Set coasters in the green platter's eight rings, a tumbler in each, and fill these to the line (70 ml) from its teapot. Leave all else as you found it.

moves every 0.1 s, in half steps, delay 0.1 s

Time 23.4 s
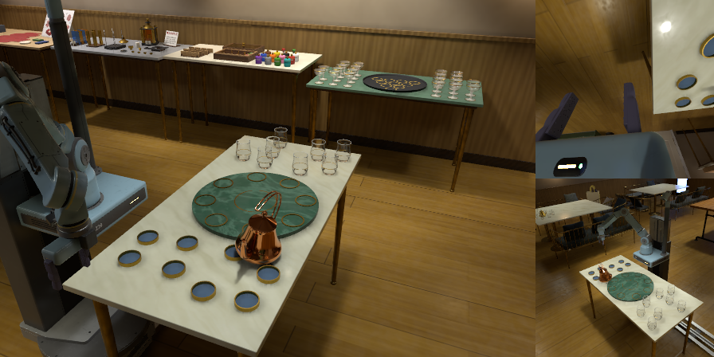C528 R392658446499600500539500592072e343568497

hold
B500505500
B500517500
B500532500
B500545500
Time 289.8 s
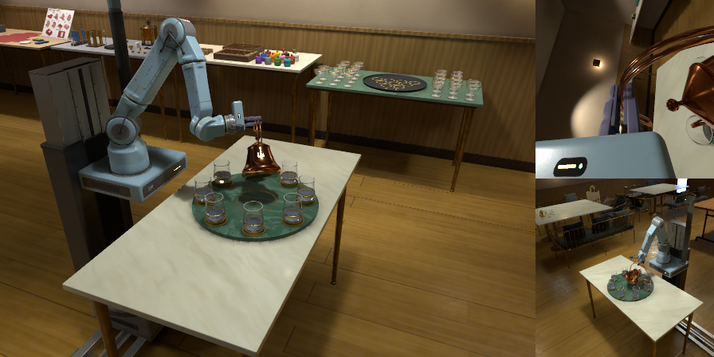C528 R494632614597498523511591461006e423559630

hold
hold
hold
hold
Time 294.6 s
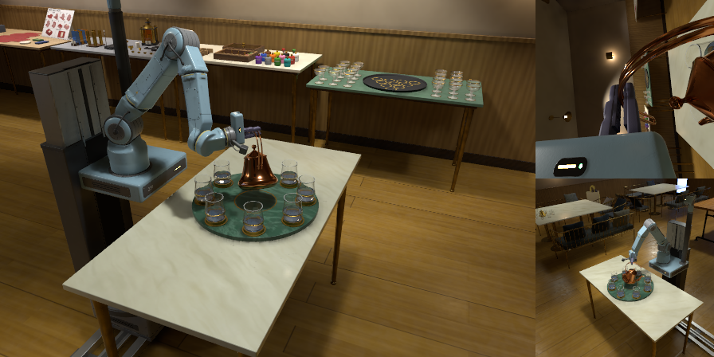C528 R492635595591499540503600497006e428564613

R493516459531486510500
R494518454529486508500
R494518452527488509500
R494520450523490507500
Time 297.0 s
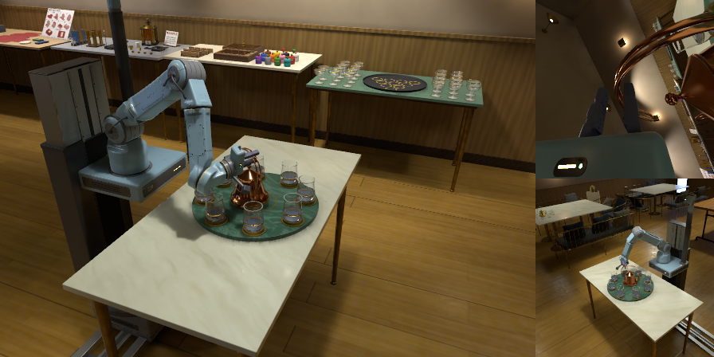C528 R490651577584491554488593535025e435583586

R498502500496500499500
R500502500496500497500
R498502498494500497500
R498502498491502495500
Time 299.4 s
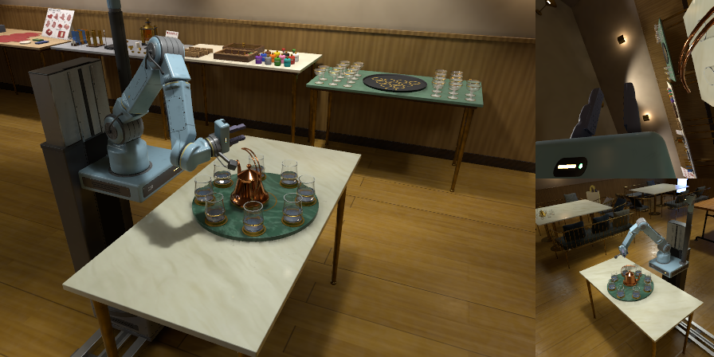C528 R480628571583491555495597523032e420567589

hold
hold
hold
hold
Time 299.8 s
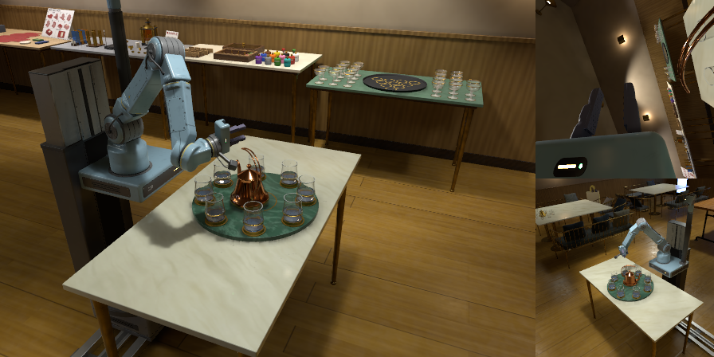C528 R480628571583491555495597523032e420567589

R500500502498498500500
R501502512492494499500
R501504526484488498500
R503506540475480497500
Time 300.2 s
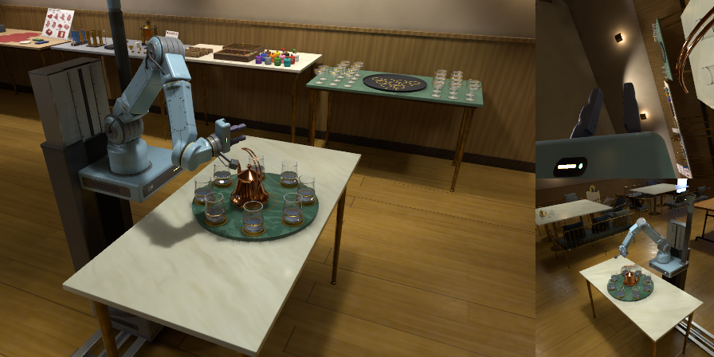C528 R480629573582493557495598519032e420567589

R500508550469472496500
R497512559463464492500
R494514565454456487500
R490516564448452484500
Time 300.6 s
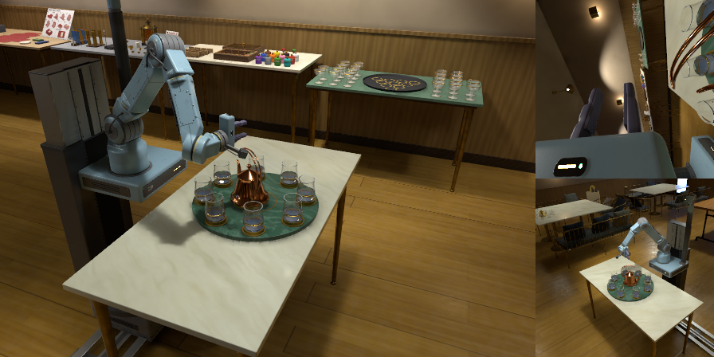C528 R480631584566506575498600493032e420566592

R483518560443446479500
R477522555439440475500
R475524545436434470500
R476522533438430467500
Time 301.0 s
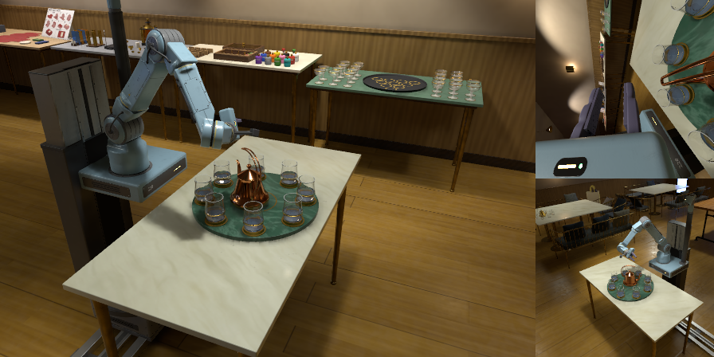C528 R476635597535535587526586455032e419563597

R480520517437426465500
R486516504439422463500
R493510491441420461500
R504502481445420462500
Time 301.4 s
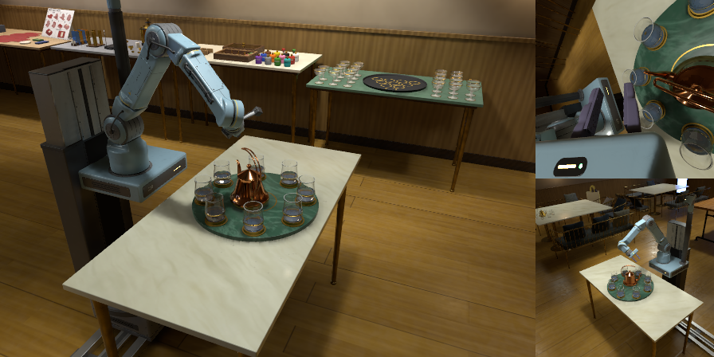C528 R472639600502568573574548453032e418559603

R513494474447422464500
R520486469449426466500e486486520
R526478469454430469500e484486518
R531474470456434473500e488488518
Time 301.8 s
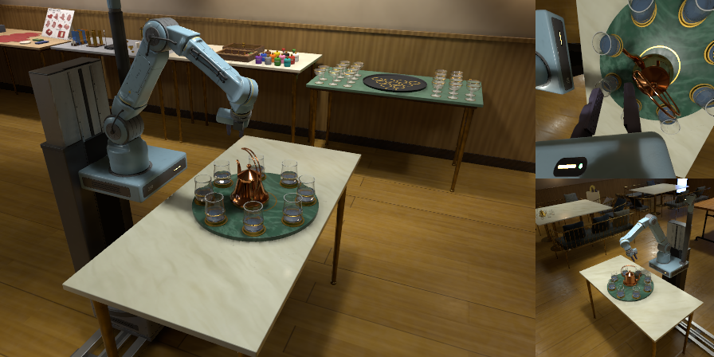C528 R475637594491592538599512493032e415556609

R533472476461442479500
R532470478468452482500
R528472482474462485500
R523476487479470491500
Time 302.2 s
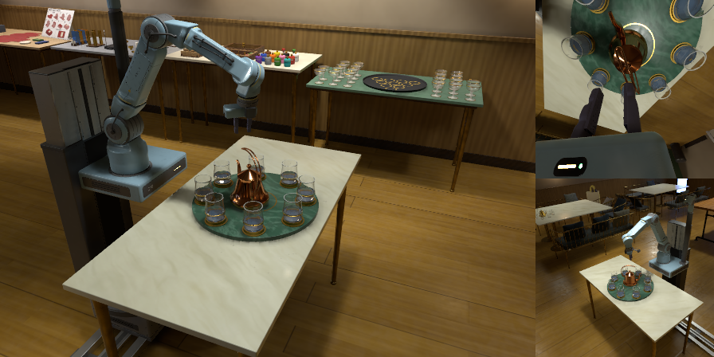C528 R482631588496599510595500533032e413554612

R515484492485480494500
R510492497492490497500
R504496500498496498500
R500500500
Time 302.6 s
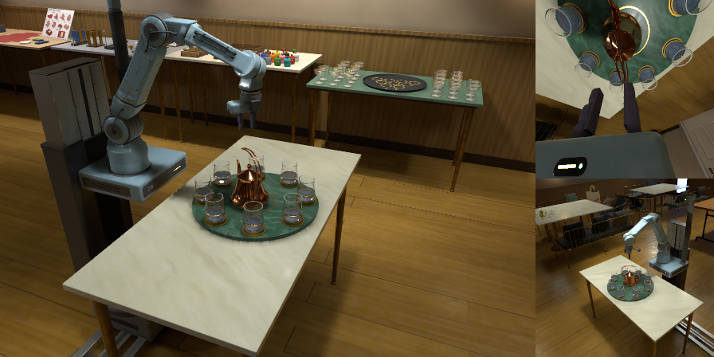C528 R485628587500600500589500545032e412553614

hold
hold
R500524500
R500548500
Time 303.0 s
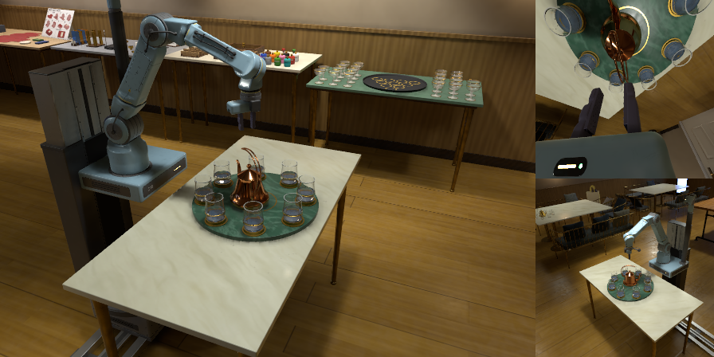C528 R485628587500600500589500545032e412553614

R500554500
R500544500
R500524500
R500508500
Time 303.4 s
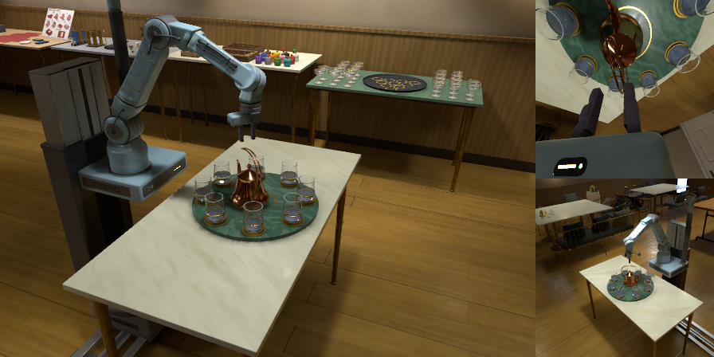C528 R485639587500600500589500545032e415555613

hold
hold
R502520502500502500500
R504540503
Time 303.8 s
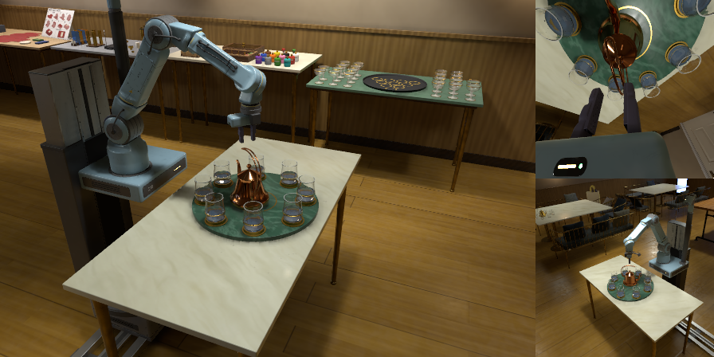C528 R485639587500600500589500545032e415555613

R504556501
R500558498
R494548497
R489532495
